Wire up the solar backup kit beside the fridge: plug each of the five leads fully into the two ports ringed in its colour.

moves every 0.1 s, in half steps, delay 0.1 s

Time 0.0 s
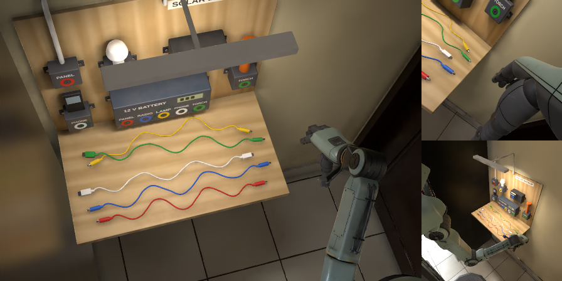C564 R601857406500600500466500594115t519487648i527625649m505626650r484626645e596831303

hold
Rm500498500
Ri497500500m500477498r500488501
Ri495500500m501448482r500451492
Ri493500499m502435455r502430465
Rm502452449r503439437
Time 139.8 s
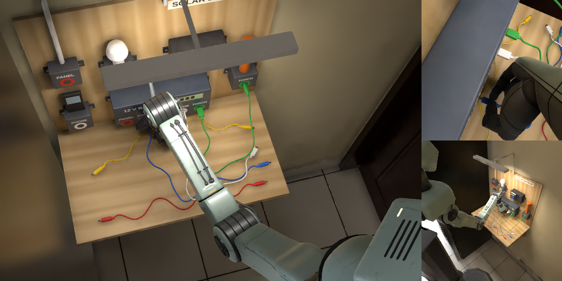C564 R482854426438578513579559518000t522541628i525566631m508554576r486552567e540810338

R498500504t502511495i503488492m500499501r500500501
R498500506t503520490i504481487m500499502r500499502
R497500510t504526484i504475480r500499501
R495496510t505526484i501474479m500501500
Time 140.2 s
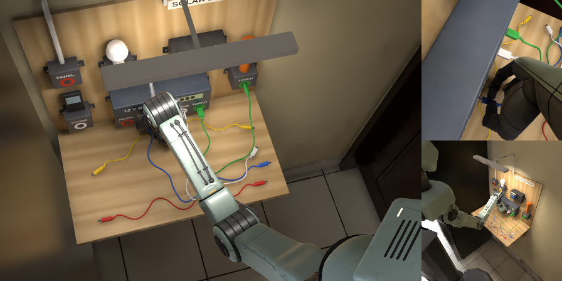C564 R482854426439578513579559518000t521542628i529566631m508554576r486552568e540809339

R497498510t508528483i505473479r500500499
R497500512m500500499r500501499
R497500514
R495500516
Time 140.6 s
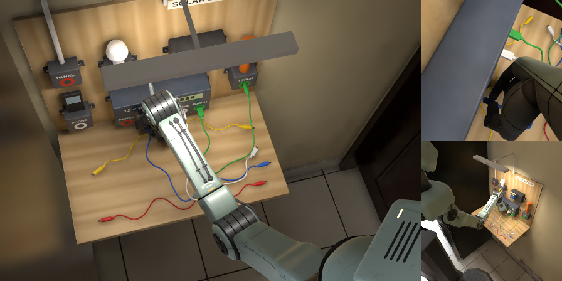C564 R482854427439578513579559518000t519543629i525566632m508554576r486552568e540808340

R495500516
hold
hold
hold
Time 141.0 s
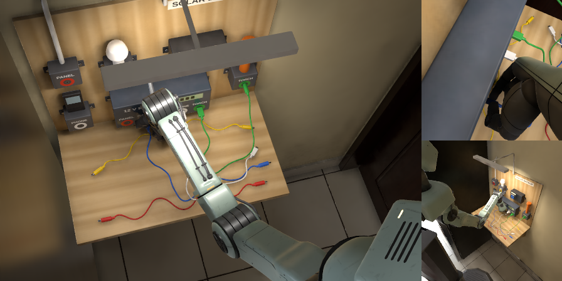C564 R481854428439578513579559518000t519544628i525566632m508554576r486552568e539808341

R498500506
R500500502t507521489i505478484
Rt502507497i501492496
Rt500499500i500501500
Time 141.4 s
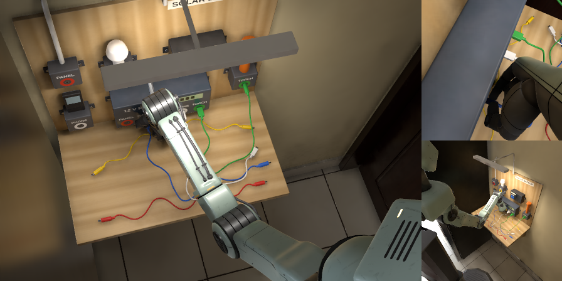C564 R481854428438578513579559518000t519543628i525566632m508554576r486552568e539808340

hold
Rt500499500i500501500
Rt500499500i500501500
Rt500497500i499503500
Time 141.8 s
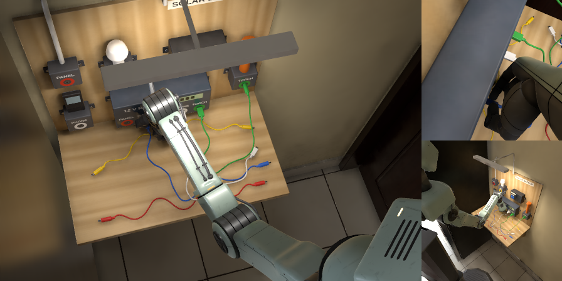C564 R482854428438578513579559518000t518542628i524567632m508554576r486552568e539808340

Rt502495500i499507499m500499504r500498503
Rt503495500m500499508r500499506
Rt503497500i500503499m500498509r500499506
R500500498t502501500m500500507r500499507
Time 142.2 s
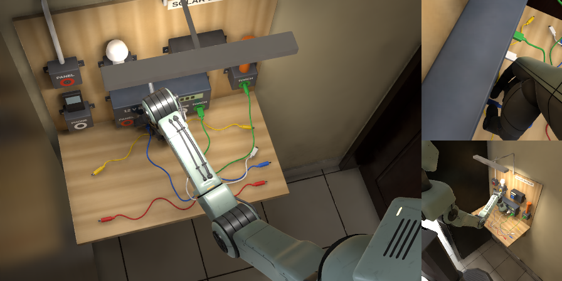C564 R481854428438578513579559518007t521537628i524574631m508552582r486550572e539808340

R502500494t501503500m500500503r500499506
R503500490t500499500i499503499m500500503r500498505
R507498483m500500503
R510496477
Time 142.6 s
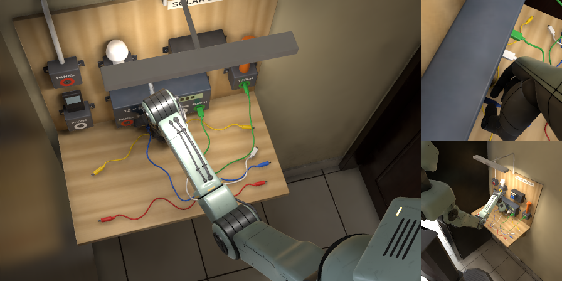C564 R482854427438578513579559518006t522538628i524574631m508552587r487549578e540809339

R514488477
R518484477
R520482473
R520484471
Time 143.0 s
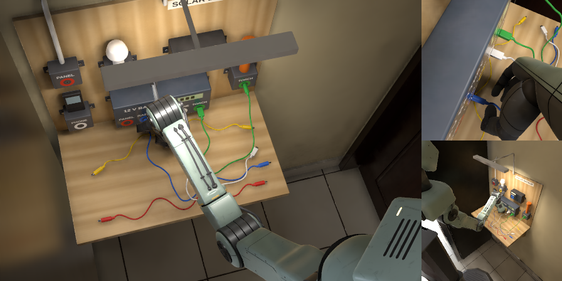C564 R485851421438578514579559518009t522536628i523577630m508552589r486548579e543813334

R513492481
hold
hold
R498500502
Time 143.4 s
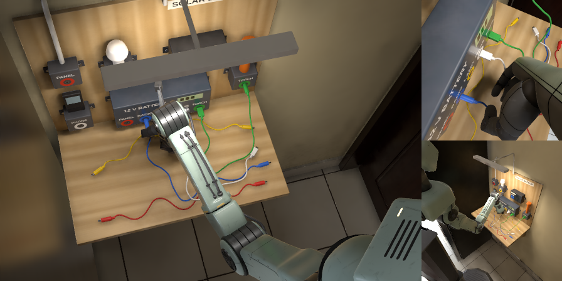C564 R488850418438578514579559518009t522536628i523577630m508552589r486548579e545814332

hold
hold
R490506505494502506500
R479514512491502513500
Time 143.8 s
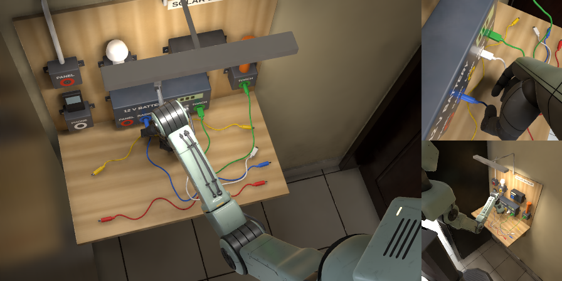C564 R488850418438578513579559518009t522536628i523577630m508552589r486548579e544814332

R479516514
R485514511498500502500t501500500
R488510507t501502499i500498499
R492506503t500501500i500499500
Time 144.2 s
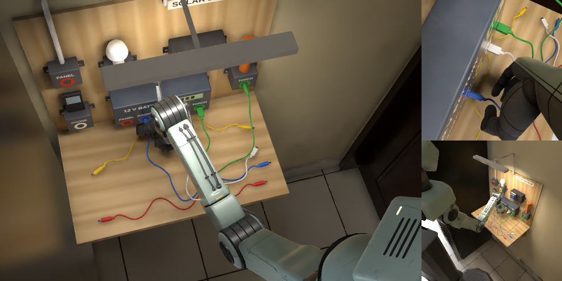C564 R483853421434575511575564515009t522536628i523577630m508552589r486548579e543812336

R496504500t500503499i500497499m500500499r500500499
Rt500500501i500500501m500500501r500500501
Rt500499501
Rt500499501i500500501r500500501
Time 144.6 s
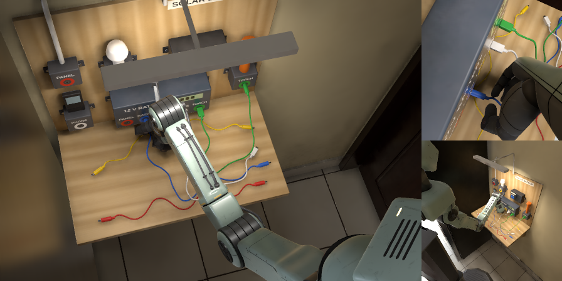C564 R482854421434575511575564515006t522538628i524575630m508552589r487548579e543812336

Rt500503500i501495500
Rt500504500
Rt500504500i500495500
Rt500503500i500497500
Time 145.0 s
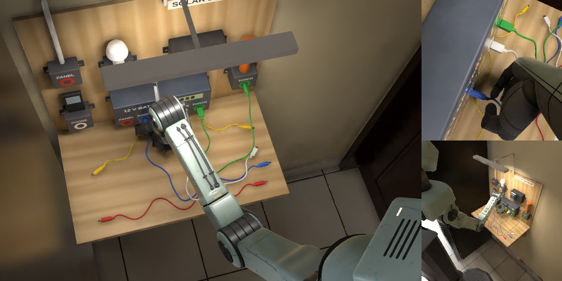C564 R482854421434575511575564515002t522540629i524571631m508552590r487548580e543812336

hold
Rt500503500
Rt500504498i501494497m500500498r500500498
Rt500499500i500499500m500501500r500500499
